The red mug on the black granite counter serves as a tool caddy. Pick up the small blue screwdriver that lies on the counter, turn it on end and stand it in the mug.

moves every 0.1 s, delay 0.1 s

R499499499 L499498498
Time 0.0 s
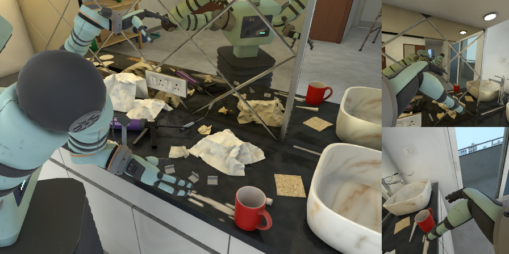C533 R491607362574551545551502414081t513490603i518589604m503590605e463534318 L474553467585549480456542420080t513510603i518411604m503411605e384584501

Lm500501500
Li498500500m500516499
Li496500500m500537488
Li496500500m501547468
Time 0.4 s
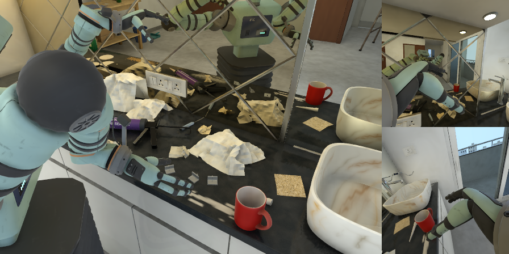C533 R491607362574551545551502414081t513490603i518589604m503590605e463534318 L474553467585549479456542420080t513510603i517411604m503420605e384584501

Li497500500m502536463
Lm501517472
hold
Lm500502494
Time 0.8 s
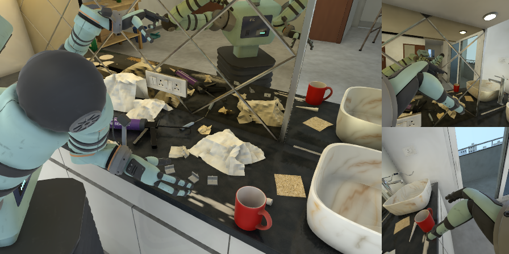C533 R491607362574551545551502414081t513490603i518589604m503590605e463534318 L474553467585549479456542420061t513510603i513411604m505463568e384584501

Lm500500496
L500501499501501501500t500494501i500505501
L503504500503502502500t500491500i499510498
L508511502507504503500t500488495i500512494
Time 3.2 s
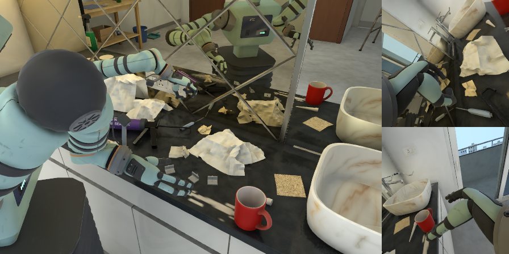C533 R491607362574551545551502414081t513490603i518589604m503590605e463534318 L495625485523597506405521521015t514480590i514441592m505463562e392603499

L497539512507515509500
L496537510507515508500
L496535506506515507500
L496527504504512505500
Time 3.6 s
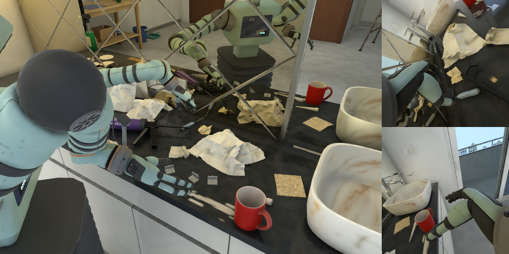C533 R491607362574551545551502414081t513490603i518589604m503590605e463534318 L494643491512598512410506544015t514480590i514441592m505463562e396609497

L497517502503508503500
L498507500502504502500
hold
L499498498
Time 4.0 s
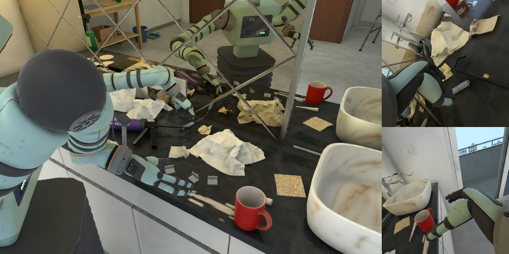C533 R491607362574551545551502414081t513490603i518589604m503590605e463534318 L493650492509599515415500553015t514480590i514441592m505463562e398613495

hold
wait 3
L499496498
hold
hold
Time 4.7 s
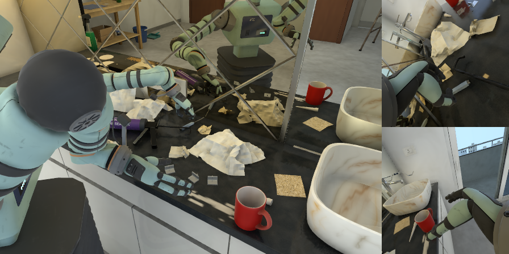C533 R491607362574551545551502414081t513490603i518589604m503590605e463534318 L493650492509599515415500553015t514480590i514441592m505463562e398612495

hold
L499504500500502500500
L500511502500505500500
L501518503500507500500
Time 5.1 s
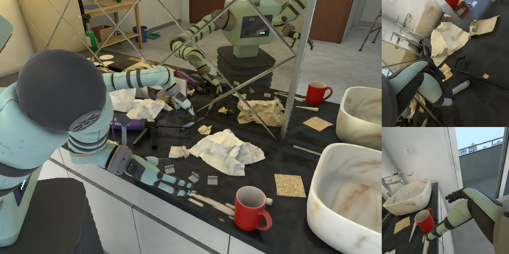C533 R491607362574551545551502414081t513490603i518589604m503590605e463534318 L493651492509599514416500554015t514480590i514441592m505463562e398613495

L502522503500508500500
L501520501500506500500
L500515500501503500500
L499508500
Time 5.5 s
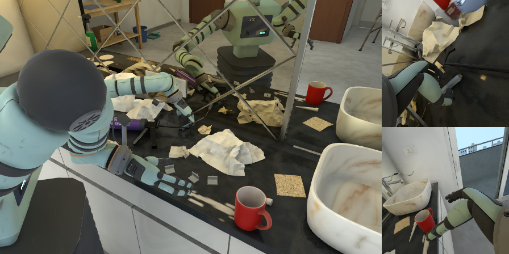C533 R491607362574551545551502414081t513490603i518589604m503590605e463534318 L494660493510599513422500562015t514480590i514441592m505463562e401618492

L499504499
hold
hold
Lt500497500i500503500
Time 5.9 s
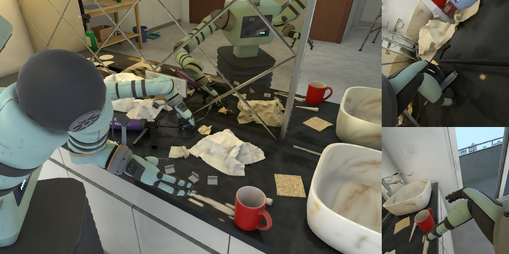C533 R491607362574551545551502414081t513490603i518589604m503590605e463534318 L494663494511598514422500563015t514480590i514441591m505463562e401619491

Lt500495500i500505500
hold
Li500504500
Li500504500
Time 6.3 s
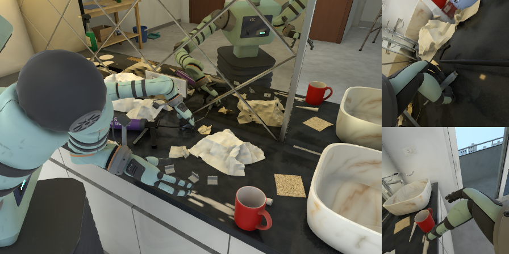C533 R491607362574551545551502414081t513490603i518589604m503590605e463534318 L494663493511599514422500563009t514476590i515445591m505463562e401619491

Lt500499500i500504501
Lt500498500i500504501
L499499499t500497500i500504501
Lt501500500i500501500
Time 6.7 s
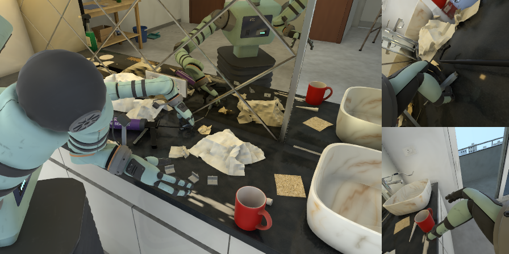C533 R491607362574551545551502414081t513490603i518589604m503590605e463534318 L494663493511599514422500563006t514474591i515449592m505463562e401619492

Lt501498498i501503498m500500499
Lt501494496i501507496m500500497
Lt501490495i502510495
Li502508496m500500497
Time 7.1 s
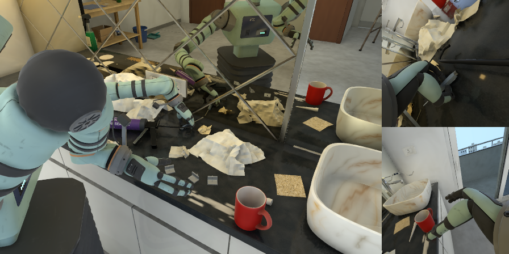C533 R491607362574551545551502414081t513490603i518589604m503590605e463534318 L494663494510599514422500563004t515473589i515451590m506463561e401619491

Lt500492497i501507497m500500497
Lt500496499i500504499
Lt500497499i500503500m500500497
hold
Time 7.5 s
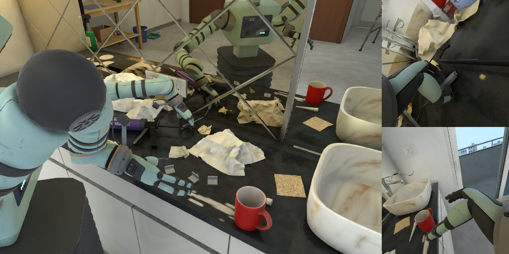C533 R491607362574551545551502414081t513490603i518589604m503590605e463534318 L494663494510599514422499563003t514473590i515451590m506463557e401619492

L499498499m500500497
L498496500t501495499i501504499
L496492501m500500498
L494485501m500499498
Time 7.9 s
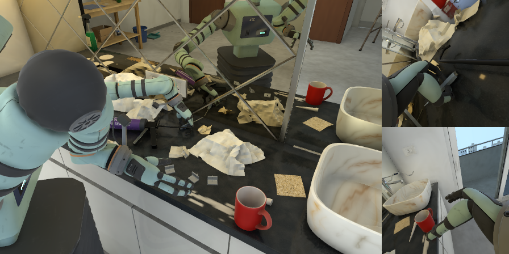C533 R491607362574551545551502414081t513490603i518589604m503590605e463534318 L493663494510599514422499563004t515473590i516451591m506463554e401619492

L493477501t500494498i500505498
L494466499
L496458495499500500500
L495454486495497500500
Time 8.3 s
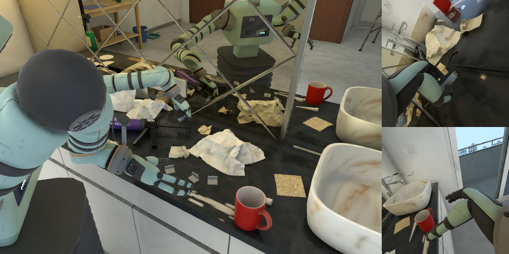C533 R491607362574551545551502414081t513490603i518589604m503590605e463534318 L491651494511598514422500563004t514473591i515451591m506462553e398614494

L495454476492494500500t501493497i501506498
L497458468489492500500t501492496i501507497
L500463463486491501500t501491496i501508496
L506469459484490501500t501490495i502509495
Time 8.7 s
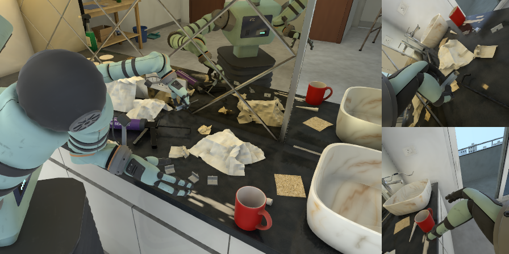C533 R491607362574551545551502414081t513490603i518589604m503590605e463534318 L490633483510600502416507554003t515473591i515451592m506462553e396605498

L512475457484490500500t501489495
L516480455485490500500t501489494i502510494
L519482455485489501500
L520484455485489501500
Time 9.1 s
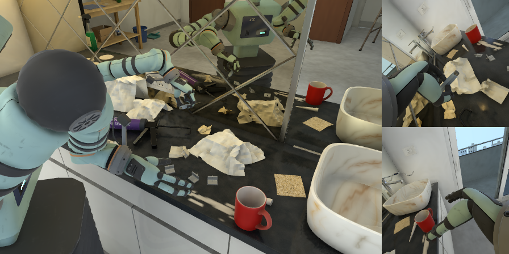C533 R491607362574551545551502414081t513490603i518589604m503590605e463534318 L496623464509598480409516538003t515472590i515452591m506462553e401603497

L521485455485490500500
L522487455485490500500
L522487455485489500500e528511485
L521487455485489500500
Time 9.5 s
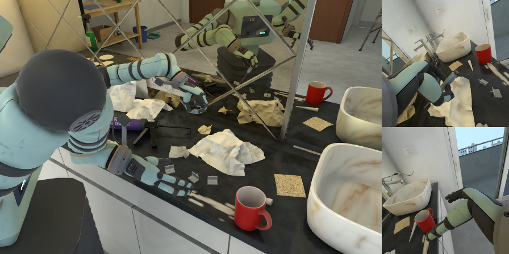C533 R491607362574551545551502414081t513490603i518589604m503590605e463534318 L505617443513591461404521518003t515472590i515451591m506462553e411604493

L521487455486489500500
L521487455486489500500
L521488455485489500500
L521488454485490500500
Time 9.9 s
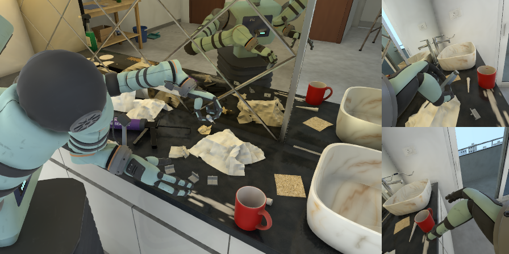C533 R491607362574551545551502414081t513490603i518589604m503590605e463534318 L515612423520581444402522497003t515472590i515451591m506462553e423608485

L522488455485490500500
L522487455485489500500
L521488454486489500500
L521490454486489500500
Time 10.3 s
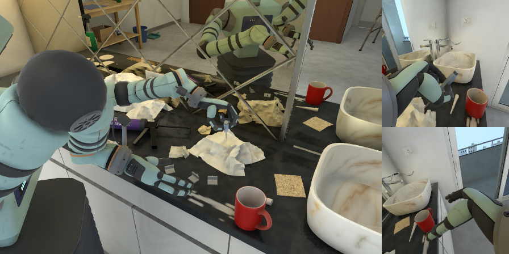C533 R491607362574551545551502414081t513490603i518589604m503590605e463534318 L525606403528567431404518478003t515472590i515451591m506462553e436611473

L521491454485488501500
L521494454485488501500
L520498454486489500500
L518505456486489500500
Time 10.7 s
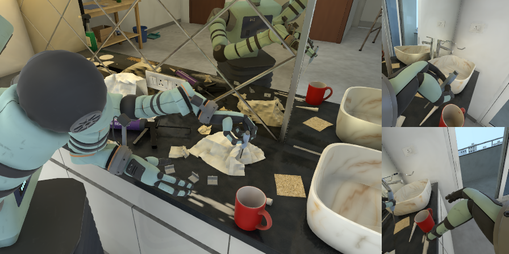C533 R491607362574551545551502414081t513490603i518589604m503590605e463534318 L535603382539551423409509459003t515472590i515452591m506462553e446615454

L516510461487490500500
L511511472491493500500e504505470
L505509484495495500500e503498487
L501504494t501491496i502509495e502498496
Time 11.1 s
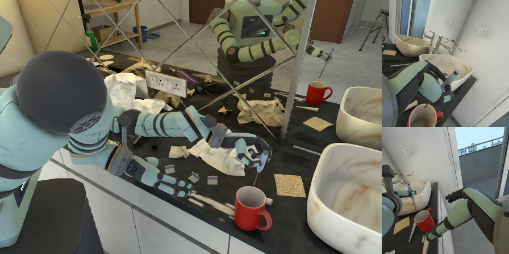C533 R491607362574551545551502414081t513490603i518589604m503590605e463534318 L542607367548539421415501448003t515472590i515452591m506462553e449620436

Lt501494498i501506497
L499500501t501495499i501505498
hold
Lt500494498
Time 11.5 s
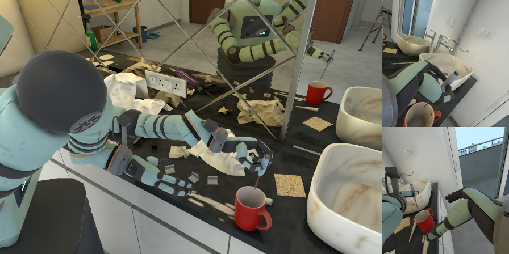C533 R491607362574551545551502414081t513490603i518589604m503590605e463534318 L542608366549538422415500447003t515473591i516451592m506462553e450619435

Lt500494497
L499499501
L498499502
hold
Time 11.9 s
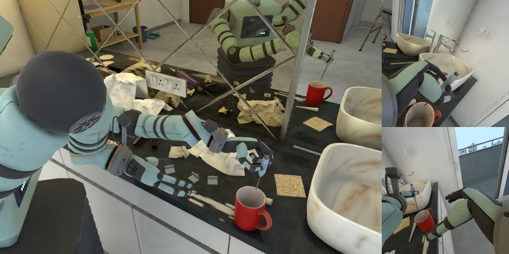C533 R491607362574551545551502414081t513490603i518589604m503590605e463534318 L542608366549538422415500447003t514473591i516451592m506462553e450620435

hold
L499498500
hold
L498501500
L497507499
L495516498e496506502
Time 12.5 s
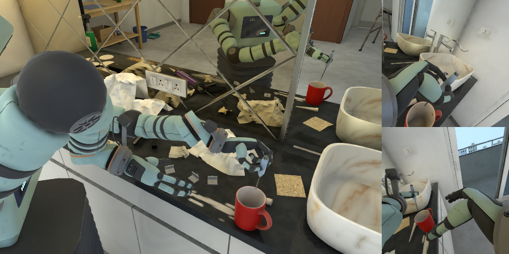C533 R491607362574551545551502414081t513490603i518589604m503590605e463534318 L542609367549538422415500447003t514473591i516451592m506462553e450620435

L493526497e495507506
L493532497e493511504
L495534498e492515500
L497532499e492515498
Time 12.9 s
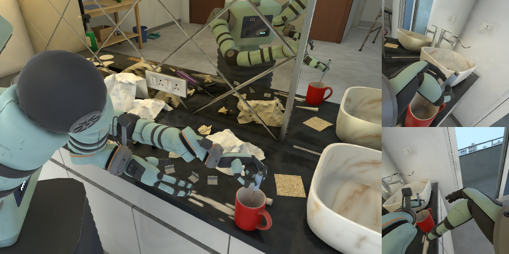C533 R491607362574551545551502414081t513490603i518589604m503590605e463534318 L540621365550538422415500447003t514473591i516451592m506462553e447624437

L498527499e494512497
L499521500e495508497
L499516500e496506497
L498510500e498504498
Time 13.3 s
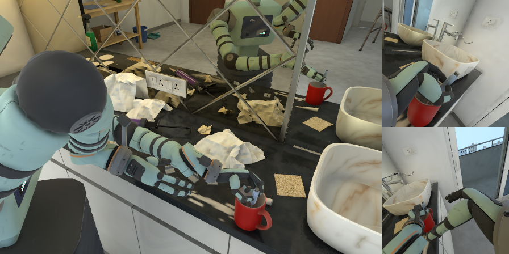C533 R491607362574551545551502414081t513490603i518589604m503590605e463534318 L540633365549538422415500447003t514473591i516451592m506462553e444630436

L498506500e499502499
L499503500
L499500500
hold
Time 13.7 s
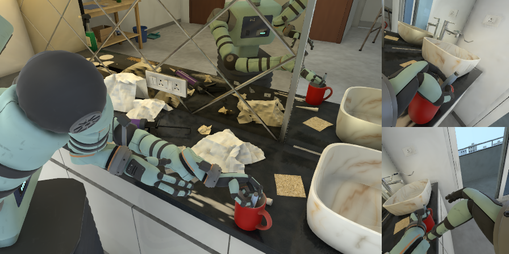C533 R491607362574551545551502414081t513490603i518589604m503590605e463534318 L540636365549538422415500447003t514473591i516451592m506462553e443631435

hold
Lt501497499i500503499
Lt500501500i500501500
Li500499500
Lt500501500i500498500
Lt500502500i500497500
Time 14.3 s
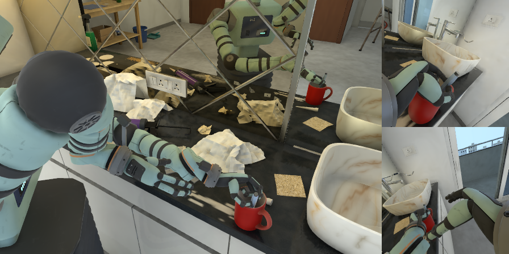C533 R491607362574551545551502414081t513490603i518589604m503590605e463534318 L540636365549538422415500447005t515475591i516451592m506462553e443631435

Lt500503500i500497500
Lt499505500i499494499m500501504
Lt500502499m500500505
Lm500500505
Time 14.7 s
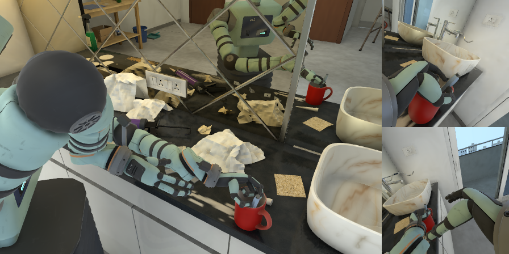C533 R491607362574551545551502414081t513490603i518589604m503590605e463534318 L540636365549538422415500447010t514477591i516447592m506462553e443631435

Lm500500505
L498496502t500505500i499494500m500501504
L496493505t499507500i499493500m500501504
L493486509
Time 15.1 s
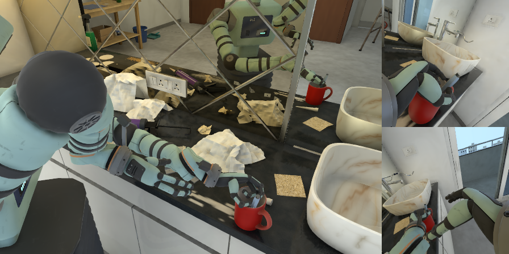C533 R491607362574551545551502414081t513490603i518589604m503590605e463534318 L539636365549538422415500447013t514479590i515442591m506463560e443631436

L490477514
L488470517
L487466518e501490521
L489468515e502488518
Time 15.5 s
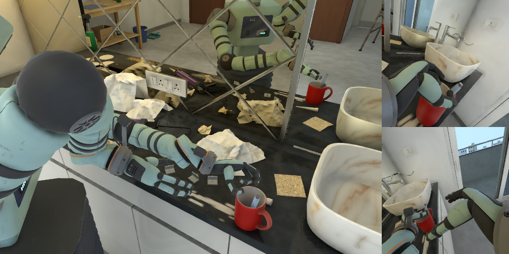C533 R491607362574551545551502414081t513490603i518589604m503590605e463534318 L536627371550538422415500447022t514485591i514437591m506464562e442630442

L493477509e502491511
L496486505e501495506
Le501498502
hold
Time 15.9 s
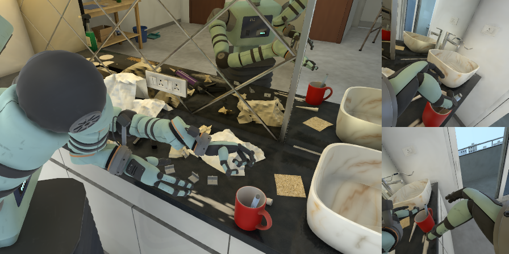C533 R491607362574551545551502414081t513490603i518589604m503590605e463534318 L533618376549538422415500447022t513485591i514436591m506464562e443627448

hold
hold
hold
hold
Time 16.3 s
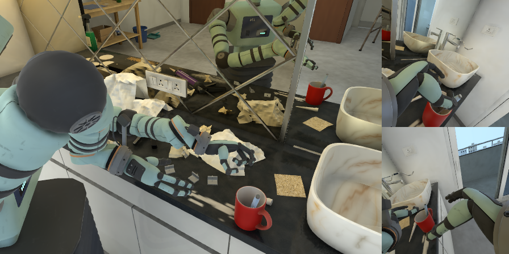C533 R491607362574551545551502414081t513490603i518589604m503590605e463534318 L533617376549538422415500447022t513485591i514436591m506464562e443627448

hold
hold
hold
hold
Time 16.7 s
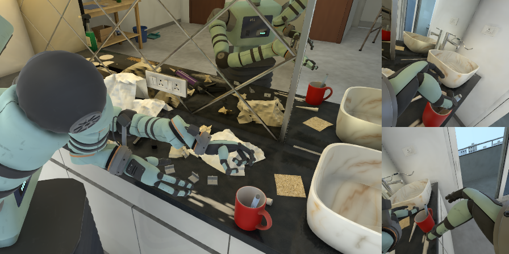C533 R491607362574551545551502414081t513490603i518589604m503590605e463534318 L533617376549538422415500447022t513485591i514436591m506464562e443627448

done
